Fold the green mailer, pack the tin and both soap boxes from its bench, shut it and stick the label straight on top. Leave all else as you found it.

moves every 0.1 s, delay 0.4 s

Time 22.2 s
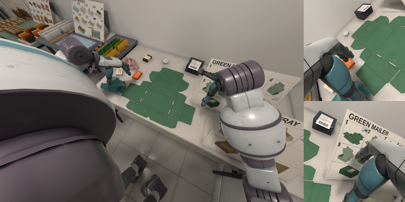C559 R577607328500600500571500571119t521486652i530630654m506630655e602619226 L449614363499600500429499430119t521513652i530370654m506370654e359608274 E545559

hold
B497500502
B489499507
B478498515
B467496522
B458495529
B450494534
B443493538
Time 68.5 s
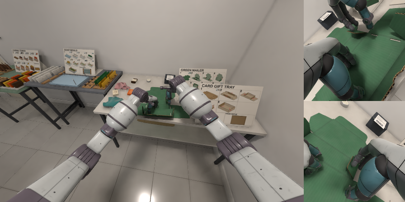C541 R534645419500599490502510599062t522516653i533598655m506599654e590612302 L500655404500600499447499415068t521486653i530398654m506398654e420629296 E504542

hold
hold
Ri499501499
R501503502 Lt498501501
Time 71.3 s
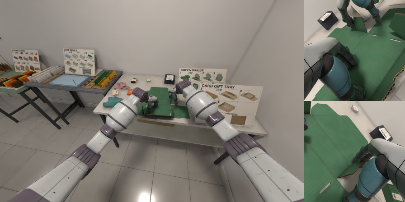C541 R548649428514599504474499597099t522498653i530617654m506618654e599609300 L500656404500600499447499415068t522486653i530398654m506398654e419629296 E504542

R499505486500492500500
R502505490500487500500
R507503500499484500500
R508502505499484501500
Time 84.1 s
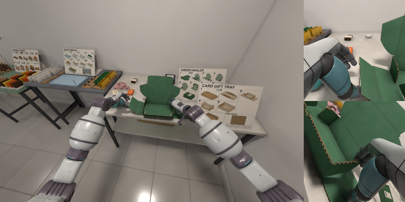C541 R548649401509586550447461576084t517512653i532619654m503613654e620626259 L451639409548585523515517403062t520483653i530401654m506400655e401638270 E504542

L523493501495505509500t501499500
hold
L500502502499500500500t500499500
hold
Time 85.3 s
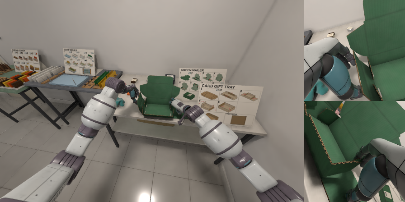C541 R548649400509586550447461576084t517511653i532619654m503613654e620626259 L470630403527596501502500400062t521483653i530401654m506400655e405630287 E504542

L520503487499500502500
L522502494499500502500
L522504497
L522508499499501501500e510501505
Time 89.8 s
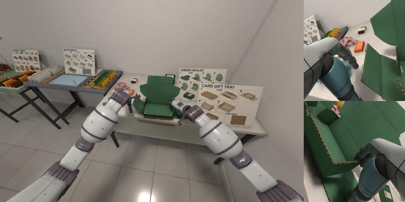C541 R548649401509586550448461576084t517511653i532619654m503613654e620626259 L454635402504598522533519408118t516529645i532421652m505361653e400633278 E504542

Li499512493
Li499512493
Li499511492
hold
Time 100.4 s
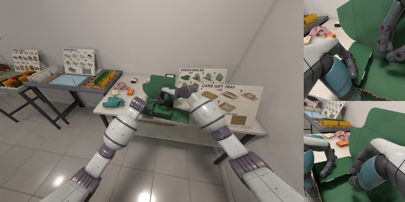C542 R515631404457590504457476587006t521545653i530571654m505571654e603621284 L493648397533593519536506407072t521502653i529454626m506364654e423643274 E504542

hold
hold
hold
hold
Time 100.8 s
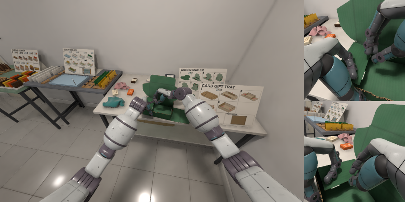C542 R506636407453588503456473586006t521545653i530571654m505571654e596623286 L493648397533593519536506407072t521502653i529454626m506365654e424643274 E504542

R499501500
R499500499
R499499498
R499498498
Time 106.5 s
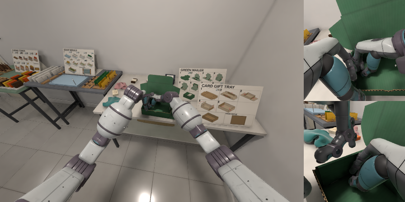C541 R491652412453588495458483589007t521545653i530573655m506570654e581625292 L487635398521597508514505401067t520497654i529460621m506359653e415635286 E504542

Ri501503501 L492501503496514510500
Rm498508505 L493501502497510507500
L497501501498505503500
hold
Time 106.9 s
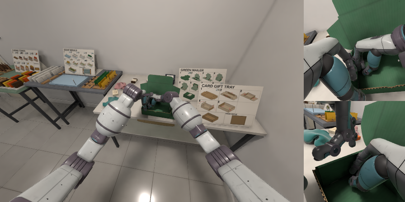C541 R491652412453588495458483589006t521545653i530573655m506570654e581625292 L485635398514599503502503400067t520497654i529460621m506359653e412631290 E504542

Ri501503501
Rm499509504
L503505499500499500500
Ri500502501 L508511493500498500500
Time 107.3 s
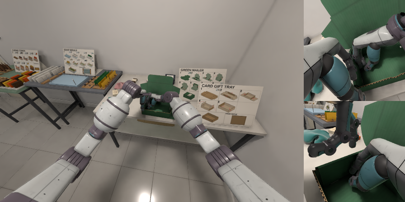C541 R491652412453588495458483589006t521545653i530572655m506570654e581625293 L483635398507600499492500400067t520497654i529460621m506359653e409628292 E504542

L508511493
L504506498
Rm499509505
L500502501
R499511500m499510505
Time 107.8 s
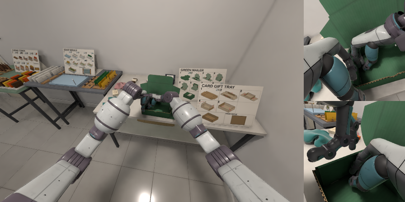C541 R491652412452588494458483589006t521545653i530572655m506571654e581625292 L485637395507600499494500400067t520497654i529460621m506359653e411630290 E504542

L500503501
Ri500501500 L499506502
L499509502
Rm499511505 L500511502m500499500
L500512502m499498501
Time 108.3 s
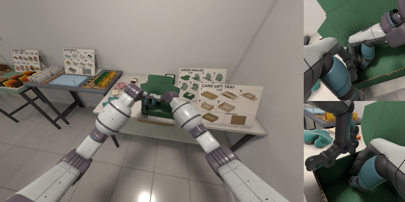C541 R491652412453588494458483589006t521545653i530572655m506571654e581625292 L486638395507600499494500400067t520497654i529460621m506359653e411630290 E504542

L500513502
L499514502m498500502
L499515503m498499502
R498512501i500499500 Lm498500502
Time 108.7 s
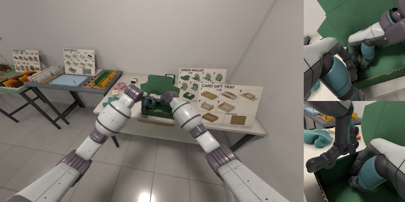C541 R492652412453588495458483589007t521545653i530572655m506571654e581625293 L486639395507600502494502400067t520497654i529460621m506359653e410631289 E504542

L499514503m499502501
Rm500509505 Lm500504501
Lm501506500
Lt501501500i500497505m501513502
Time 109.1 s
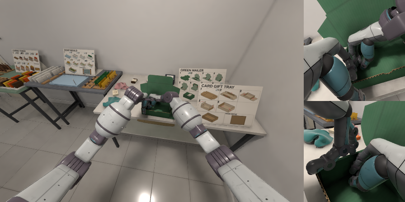C541 R492652412453588495458483589007t521545653i530572655m506572655e581625293 L486639396507600505494505400068t520497654i529460621m505357654e410632288 E504542

R508502498498497500500t500496500i500503500m499513505 Lt501497499i501450533m500517502
R524486494498493500500t500493500i500507500m499518504 Lt501494500i501451532m500520503
R535470492498493501500t500490500i500510500m499519501 Lt501491500m499522503
R537459488499496501500t500489500i500511500m500508498 Lt500490500m499522503
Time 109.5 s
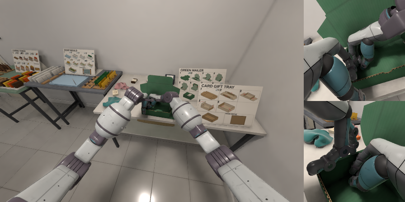C541 R491652412453588495458483589006t521545653i530572655m506571654e581625293 L486640396507600505494505400068t520497654i529460621m506357652e410632288 E504542

R533464481500501496500t500489500i500511500m501502497 Lt500489500
R529472477501505491500t501490500i500510500m501500497 Lt500489500
R523482476503508487500 L501503500494502501500t500490500m499519503
R518490477503509485500 L504490504494505503500t500493500m499519503
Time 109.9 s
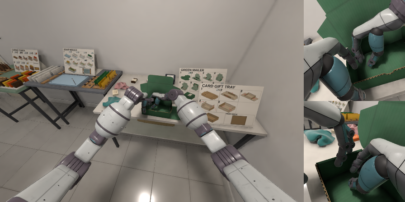C542 R502644408453588490452484586029t521536653i530580655m505591658e591621291 L486640396507600505494506400083t521490653i530411654m507361651e410631287 E504542

R515495477503509484500 L508485510495508505500t500500499m500516502
R515495478504509484500t500499500 L510488515498512506500t500500499m500510501
R515495477504509484500 L511495516500514507500t500499500m500510500
R514495476504510484500 L512498516501514507500t500499500m500511500
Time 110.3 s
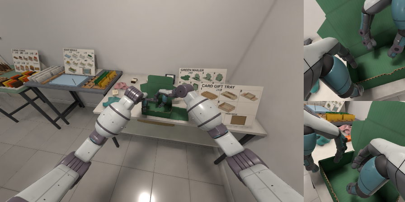C541 R514633398466594498457487590045t522526653i530591655m506592655e604620285 L486638396506600504491504400064t521477653i530410654m505375653e410630290 E504542

R511496483503507487500 L512498517502514507500t500499500m500511500
R505499492 L512500516502514507500t500499500m500511500
R502501499499501498500 L508500512502510505500m500510500
L503501505501504502500t500502500m500499500
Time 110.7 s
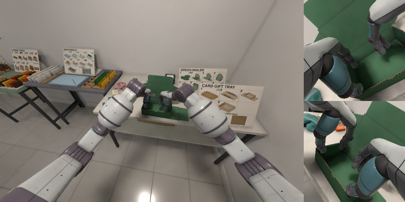C542 R521631389489599507468490594047t522525653i530592655m506592655e609620280 L490634402496600502473501404054t521475653i530410654m505392654e413622299 E504542

Lt500493499i500505499m500500499
L500500499t500500501i500500501m500502500
Lt500500501i500499500
Lm500504501
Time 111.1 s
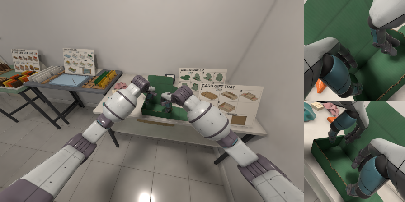C542 R523631385497600509472491596047t522525653i530592655m506592655e610619280 L494634408488599505457500410047t522475653i530410654m506405654e414618304 E504542

L500501500t500498499i500500499m501500500
R501501500 L500500499t500500499i500499500m500503500
Lt500501500
L500500499
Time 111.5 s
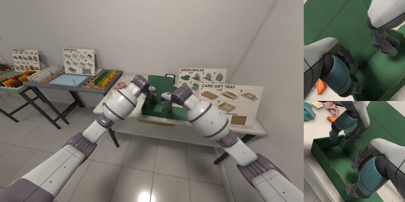C542 R524631386498600508472491596047t522525653i530592655m506592655e610619281 L494634408488599506457500410045t521474654i530411654m506406654e415618304 E504542

hold
hold
R500514499 L499516499
R500528499 L498532499
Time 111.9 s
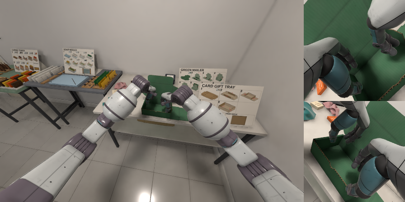C542 R524631386498600508472491596047t522525653i530592655m506592655e610619280 L494633407488599506457500410044t521474653i530410654m506409654e415618304 E504542

R501534499500499500500 L497540498
R499529501 L495535500
R492519507500499500500 L487522505500499500500
R484507515500498500500 L478508511500498500500e489496499
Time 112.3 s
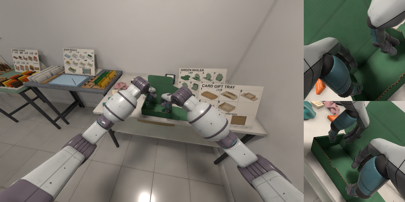C542 R524637385498600508472492596047t522525653i530592655m506592655e610621278 L494640407488599505457500410044t521474653i530410654m506410654e414621302 E504542

R479499519501497500500 L473500515501497500500e487493501
R478501519 L473502514500497500500e488495501
R479502518500498500500e483496519 L474502514500498500500
R481500519500497500500 L474500515500498500500
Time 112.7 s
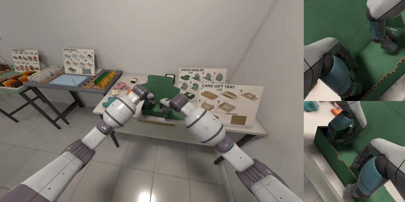C542 R520645389497600508470492595047t522524653i530592655m506592655e606623279 L488650409487599505458500409044t521474653i530410654m506410654e411623299 E504542

R481500519 L474500514500497500500
R480501518500498500500 L473501513500497500500
R480500518501497500500 L473501514
R481500517 L475501514501498500500
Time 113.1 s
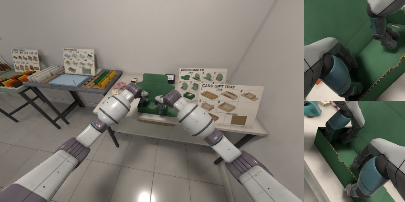C542 R511645397498600508466492594047t522524653i530592655m506592655e598621287 L477650415487599505462500408044t522474653i530410654m506410654e407620299 E504542

R488501511500499500500 L485501508
hold
L501499500500500500500
R501500499501500501500
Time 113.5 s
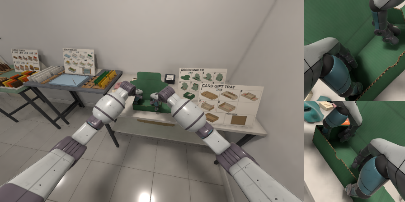C542 R503645405497600508463492593047t522524653i530592655m506592655e590619293 L465650421487599504465500406044t522474653i530410654m506410654e404618300 E504542

hold
hold
hold
hold
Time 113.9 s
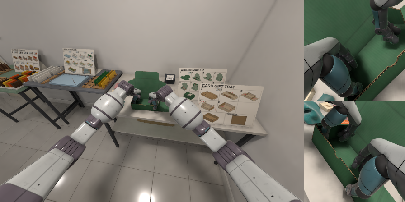C542 R502645406497600508463491592047t522524653i530592655m506592655e588619294 L464650422487599504466500406044t522474653i530410654m506410654e403617300 E504542

R500499500 L500499499
hold
hold
hold
R500478498t500499500i500501500m500501500 L504501501499506498500t500502500i500498500m500498500
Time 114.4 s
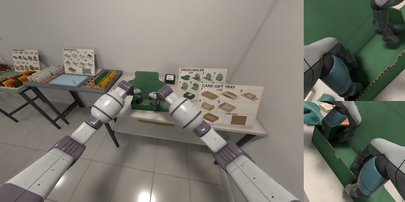C542 R502645406497600508463491592047t522524653i530592655m506592655e589619294 L464650422487599504466500406044t522474653i530410654m506410654e403617300 E504542

R502458496t500495500i500505500m500505500 L509501501497511496500t500505500i500495500m500494500
R515459500498505499500t500493500i500507500m500507500 L510500501497513495500t500506500i500494500
R531474505495511498500t500494500 L510503500497514495500t500504500i500496500
R542486510494514498500e512486506 L510504501496514495500
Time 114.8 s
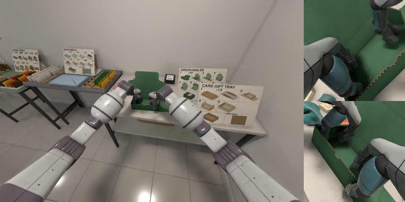C542 R502644405497600508463492592047t522524653i530592655m506592655e589618295 L464650422487599504465500406044t522474653i530410654m506410654e403617300 E504542

R548493512494516497500e513487505 L511503502496513496500
R550497512494517497500e511489504 L510507502497511496500
R550500512494516497500e510490504 L507514500497509496500
R550502512494515497500 L503509500499505498500
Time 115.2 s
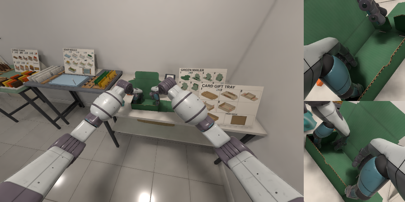C542 R511629406499600504472495596060t521518653i530598655m506599655e593613298 L469651422495600501446498416056t521480653i530404654m506404654e404615303 E504542

R549507511493515497500 L501502500500502499500
R548513510494514496500
R545515509495511497500 L500500500
R528511505497506498500
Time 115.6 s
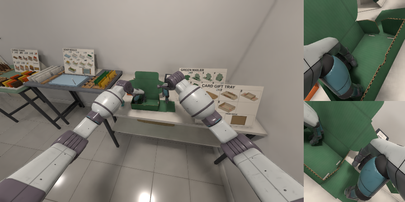C542 R532628411502600495496505600061t521517653i530599655m506599655e597609299 L473655422500600497434498425056t521480653i530404654m506404654e406614305 E504542

hold
hold
R498499500500500499500
hold
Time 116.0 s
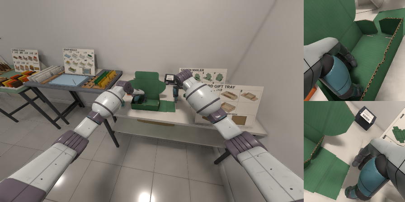C542 R552634415504599485515514598061t521517653i530599655m506599655e600607299 L473655422501600497433498426056t521480653i530404654m506404654e406614305 E504542

L500501500
R500501500 L500507500
L500512500
L500514500
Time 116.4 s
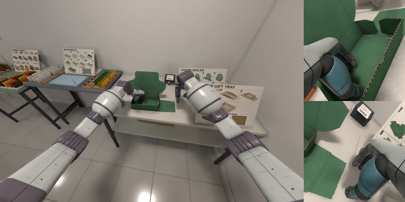C542 R553634415505599485516514598061t521517653i530599655m506599655e600606300 L473655422501600497433498426056t521480653i530404654m506404654e406614305 E504542

L500516500
L499518499
L499520499m500498501
hold
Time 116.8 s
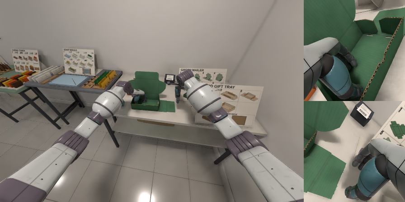C541 R553634415505599485516514598061t521517653i530599655m506599655e600607300 L473656423501600498433499426056t521480653i530404654m506405654e407614306 E504542

Li500499501
hold
Lm501497502
R501504503 Lt500498501
R506518503 L499522499m501496502
R510533503 Lt500498500
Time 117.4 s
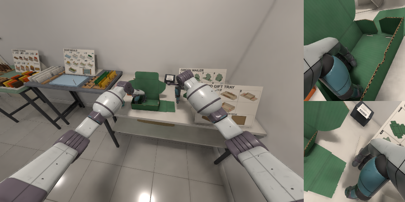C541 R553634415505599485516514598061t521517653i530599655m506599655e600607301 L473656424501600498433499426056t521481653i530405654m506405654e407614307 E504542

R508541502e503511490 Lt500498500
R503540503e501510491 Lm500496501
R500525503 Lm500495501
Lt500497500i499498500
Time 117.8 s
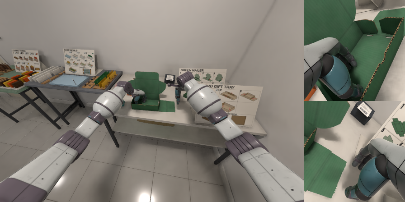C541 R555641416505599485516514598061t521517653i530599655m506599655e600609299 L473656424501600498433499425056t521481653i530404655m506405654e407614307 E504542

hold
Lm500495502
Lm500495502
hold
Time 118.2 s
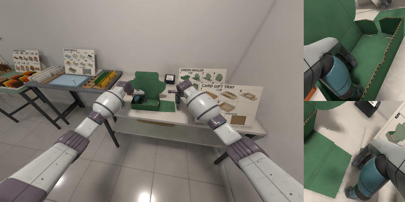C541 R556651415505599485516514598061t521517653i530599655m506599655e600612296 L473656424501600498433499426056t521481653i530404655m506405654e407614306 E504542

R500503504
R500504506 Lt501497500
R500504506 Lm500494502
hold
Lm501494502
hold
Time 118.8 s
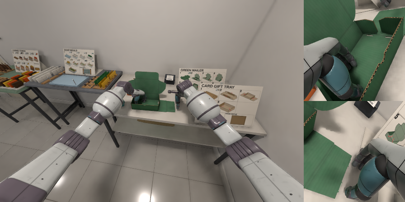C541 R556651416505599485516514598061t521517653i530599655m506599655e600612297 L473656424501600498433499426056t521481653i530404655m506404654e407614307 E504542

hold
R500505503 Li500498501
R500507503 Lt501497501
R500509503
R500509503 Li500498500m500494502
R499509503 Lm500494502
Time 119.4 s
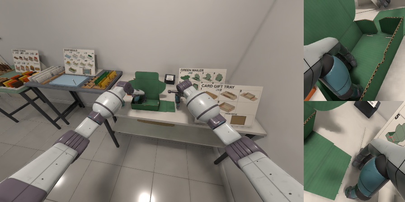C541 R556651416505599485516514598061t521517653i530599655m506599655e600612297 L473656424501600498433499426056t521481653i530404655m506404654e407614307 E504542

R500503503i500501500
hold
Ri500501500
Lt501497500
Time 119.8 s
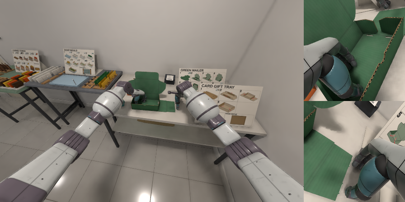C541 R556653417505599486516513598061t521517653i530598655m506599655e599612297 L473656424501600498433499426056t521480654i530404655m506404654e407614307 E504542

hold
Lm499493502
R499503503 Lt500497499
R497504503
R495504504
R494503504 Lt501497500i500498500
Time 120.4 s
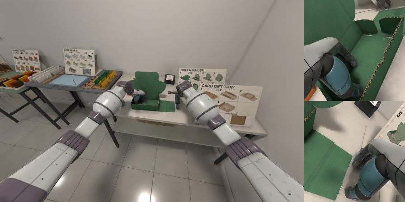C541 R556653416505599486516513598062t521517653i530599655m506599655e600612297 L473655424500600498433499426056t521480654i530404655m506404654e407614307 E504542

R494503503
R494504503
R500503503
Ri502500500
